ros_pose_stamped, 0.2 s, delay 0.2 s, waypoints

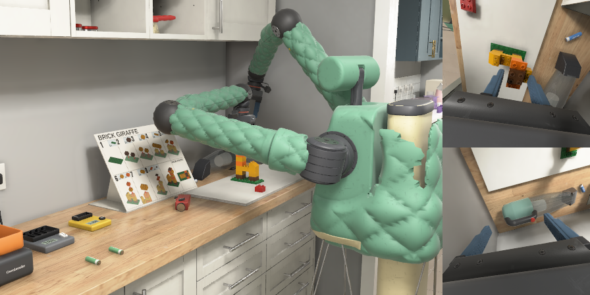R 732 -468 259, 11 14 -98, -1 99 14, 110. L 615 -187 175, 0 0 -100, 100 -3 0, 50. Camera -544 1833 576, 52 -84 -18, -85 -53 0
right_pose: {position: {x: 0.7318, y: -0.4676, z: 0.2587}, orientation: {x: 0.000, y: 0.996, z: 0.068, w: 0.056}}
right_gripper: {position: 0.1100}
left_pose: {position: {x: 0.6146, y: -0.1871, z: 0.1746}, orientation: {x: 0.717, y: 0.697, z: 0.001, w: 0.000}}
left_gripper: {position: 0.0497}

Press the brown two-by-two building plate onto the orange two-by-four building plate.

right_pose: {position: {x: 0.7314, y: -0.4671, z: 0.2592}, orientation: {x: 0.000, y: 0.996, z: 0.066, w: 0.057}}
left_pose: {position: {x: 0.5968, y: -0.1733, z: 0.2212}, orientation: {x: 0.717, y: 0.697, z: 0.001, w: 0.002}}
left_gripper: {position: 0.1097}
